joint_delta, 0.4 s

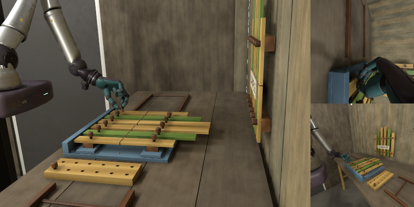R joints -79 41 -30 132 53 -34 -49, 407 205 64, 47 -47 -75, 75 66 6, 7, tips 15 36 124, 24 56 125, 6 60 125, -10 40 63, -21 39 57. Torso joints 649. Base. Camera 837 -834 362, -25 93 -26, 97 25 -5

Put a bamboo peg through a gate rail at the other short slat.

R480487491501528509475493t501511497i499494498m500494497r500500496l501501497
